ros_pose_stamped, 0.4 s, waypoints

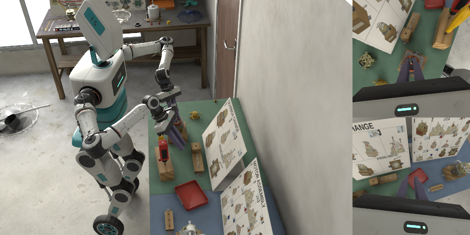R 526 -314 278, 51 -8 -85, -16 -99 0, 20. L 428 37 148, 31 -31 -90, -71 -71 0, 13. Base. Camera 777 -1526 1456, -17 76 -63, 98 18 -4
right_pose: {position: {x: 0.5256, y: -0.3137, z: 0.2783}, orientation: {x: 0.960, y: -0.075, z: 0.270, w: 0.022}}
right_gripper: {position: 0.0200}
left_pose: {position: {x: 0.4283, y: 0.0365, z: 0.1477}, orientation: {x: 0.899, y: -0.373, z: 0.211, w: 0.087}}
left_gripper: {position: 0.0130}
base: {forward: 0.0000, left: 0.0000, turn_left: 0.000}

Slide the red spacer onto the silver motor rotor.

left_pose: {position: {x: 0.4284, y: 0.0366, z: 0.1365}, orientation: {x: 0.899, y: -0.373, z: 0.211, w: 0.087}}
left_gripper: {position: 0.0085}
base: {forward: 0.0000, left: 0.0001, turn_left: 0.000}
